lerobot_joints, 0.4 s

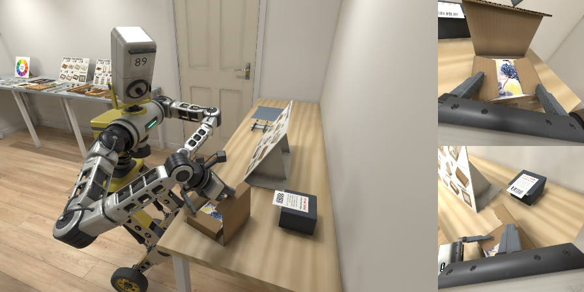R joints 45 69 -23 110 -89 69 -9, 491 -284 153, 57 48 -67, 65 -76 0, 0. L joints 88 -7 -104 100 -158 61 89, 405 -232 43, 63 -60 -50, -69 -72 0, 110. Torso joints 258. Base. Camera 553 -823 606, -16 87 -48, 98 18 0
{"right_j1.pos": 44.5, "right_j2.pos": 69.4, "right_j3.pos": -23.0, "right_j4.pos": 110.3, "right_j5.pos": -88.9, "right_j6.pos": 69.1, "right_j7.pos": -9.3, "right_grip.pos": 0, "left_j1.pos": 87.7, "left_j2.pos": -7.3, "left_j3.pos": -104.3, "left_j4.pos": 99.5, "left_j5.pos": -157.7, "left_j6.pos": 60.9, "left_j7.pos": 89.0, "left_grip.pos": 100, "t1.pos": 257.9, "forward.pos": 0.0, "left.pos": 0.0, "turn_left.pos": 0.0}

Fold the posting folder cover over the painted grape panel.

{"right_j1.pos": 58.4, "right_j2.pos": 57.6, "right_j3.pos": -27.8, "right_j4.pos": 85.5, "right_j5.pos": -90.9, "right_j6.pos": 78.1, "right_j7.pos": -24.5, "right_grip.pos": 0, "left_j1.pos": 87.4, "left_j2.pos": -7.5, "left_j3.pos": -104.6, "left_j4.pos": 99.0, "left_j5.pos": -156.8, "left_j6.pos": 60.7, "left_j7.pos": 88.8, "left_grip.pos": 100, "t1.pos": 257.5, "forward.pos": -0.1, "left.pos": -0.1, "turn_left.pos": 0.0}
